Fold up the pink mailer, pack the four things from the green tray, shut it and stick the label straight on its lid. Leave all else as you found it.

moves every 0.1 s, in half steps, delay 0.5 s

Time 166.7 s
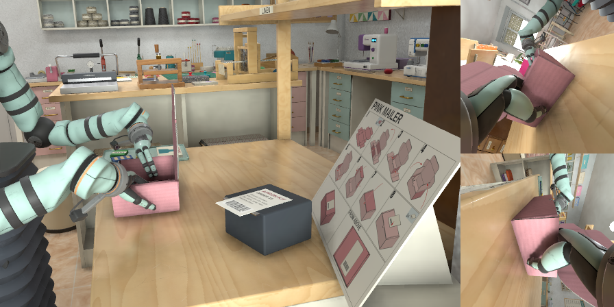C515 R456586467561574528485476596006t514532604i517549605m504551605e371572402 L447586519537588469485539591006t512470603i517452603m504451604e359566565

L496502499519498485500t504483493i499504499m499505497
L495504497522498482500t504485494i499503499
L497506495521496478500t503489496m500506497
L497506495514494474500t503491497i500503499
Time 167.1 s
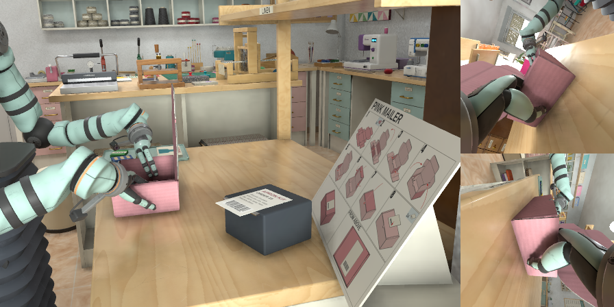C515 R456586467561574528485476596006t514532604i517549605m504551605e371572402 L447586520537587469484539590005t512470603i518453603m504451604e359566565

L497504495507492471500t503492497
L495504497504494476500e463514466
L496506499503496481500t502492497i500502499m500506497
Rt501511496i500495498 L498508499504496483500t501489497i500505499m500505499
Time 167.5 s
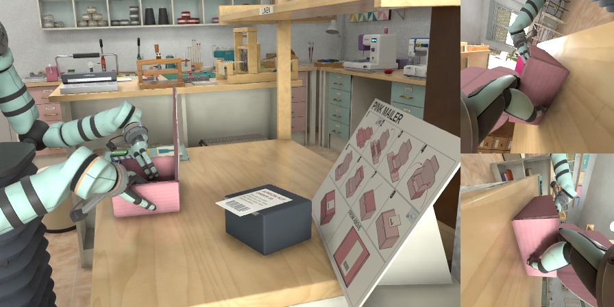C515 R456586467561574528485476596006t514532604i517549605m504551605e371572402 L447587520547587483485527595005t513468602i517451603m503450604e356567563

L496510499504498483500
L496510499504498484500
Lt500488496i499506498m500507498
hold
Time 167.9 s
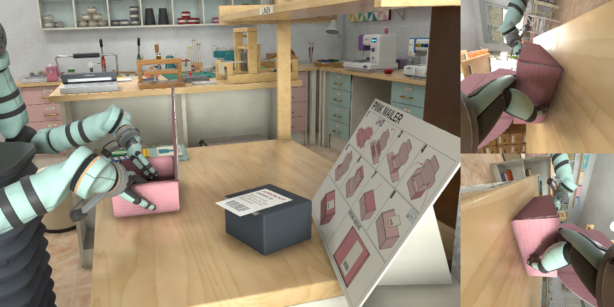C515 R456586467561574528485476596006t514532604i517549605m504551605e371572402 L447587520562578490484524596006t514469602i518451603m504449604e349570557

hold
Rt502520491i499489496m500488494 L500508498497506503500t502480491i499512495m500510495
Rt503527485i499484492m500485492 L501506498490510517500t503473485i499517492m500513493
R500502498t504528484 L502500500487512522500t504472485
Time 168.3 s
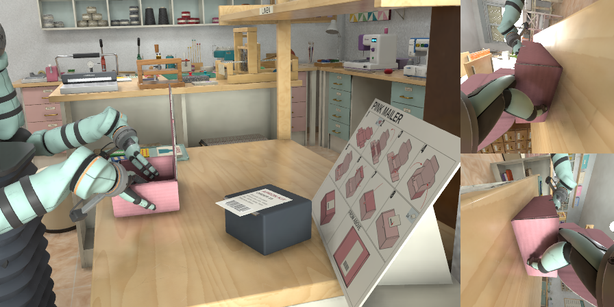C515 R456586467561574528485476596006t514532604i518549604m504551605e371572402 L447586520566575493483524596006t514468603i518451604m504449606e347571555

R497500497t504529484i499484492m501484492 L502494500486512526500m501512494e540484527
L502494500486510528500
L502494500486510528500t505471484
L500494502490508519500t505474486i496514493m501511495
R499502496 L499494504493504506500t506477488i496512494m501509496
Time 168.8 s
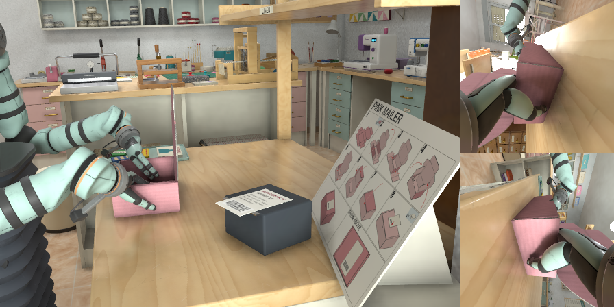C515 R456586467561574528485476596005t514532604i517548604m503551605e371572402 L447587520558580487484527595004t513468603i517452604m503450605e350570559

L497492505t507474487i497515493m501510496
R500502494 L498492507494502500500t508472485i498517492m500512495
L498494509492502500500t508471484
L498494509i494517492
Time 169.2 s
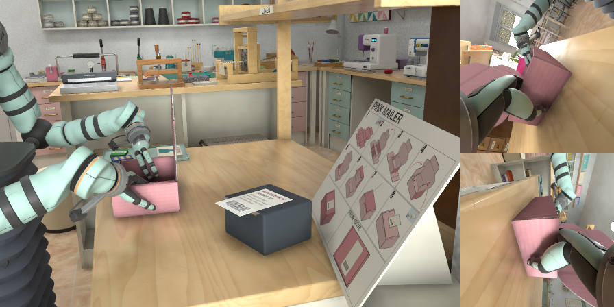C515 R455586467561575528485476596004t513532604i514548604m503550605e371572401 L447587520539589475485533593004t512468603i521453604m503450605e359566565

Li496518491
Rt504528485m501483491
hold
Lt510471484i500517492
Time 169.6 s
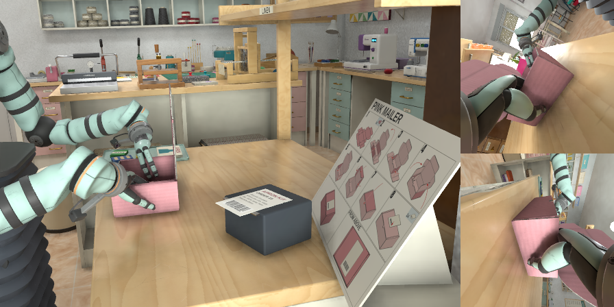C515 R455586467561574528485476596004t513533603i514549604m503550605e371572401 L447586520537589473485534593004t512468603i522453604m504450605e360565566

Rm497487494 L496494507494500500500
L496496507501498489500
L495500505509496479500
L495504503512494474500
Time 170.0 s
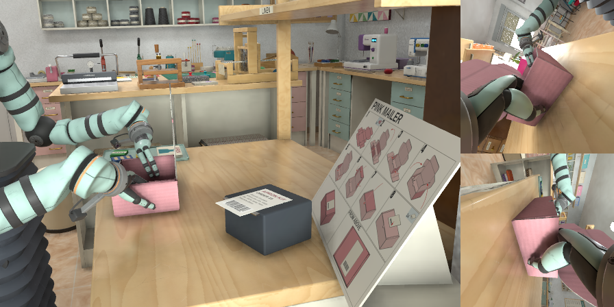C515 R455586467561574527485477596004t513533603i514549604m504551605e371572402 L447586520537589473485535593004t510467603i517452604m503450606e360565566

R502504491 L495508503512492474500
L497508503513492476500t509473485i500519491m501514493
L497508503511492477500e465516467
R500504492503500495500 L497508503507494480500e469514468
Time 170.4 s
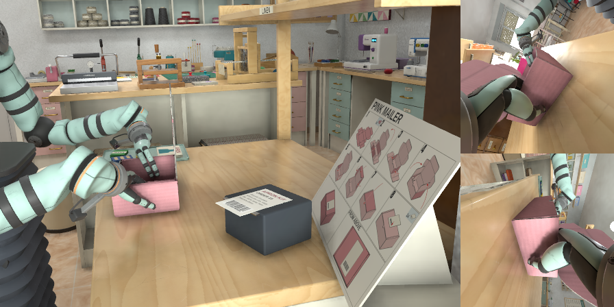C515 R455586467561574527485477596004t513534603i515549604m504551606e371572402 L447586520540588475485533593004t511467603i517451604m503450606e359566565

R500506492502500493500t504526485i503482492m501485493 L497508503506496484500
R502508491 L497510505504496484500t505474486i499518492
R502510491500500494500t505528484m500486493 L497512505504496484500
L499512502505496486500
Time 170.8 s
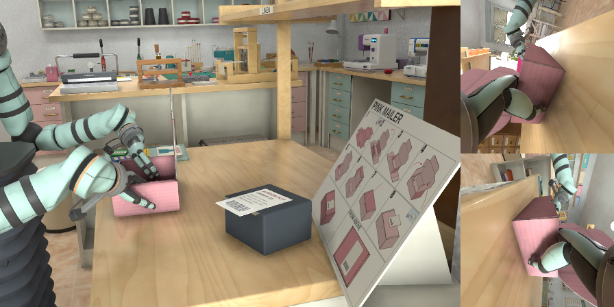C515 R455586467561575527486477596004t513534603i514550604m503551606e371572402 L447587521556582486485526595003t511466603i517451604m502449606e351569560

L499512502505498488500t505474485i493516492
hold
hold
R502508493501498498500t502515493i502490496m501492497 L500510500504500493500t502486494i496509497m502508497
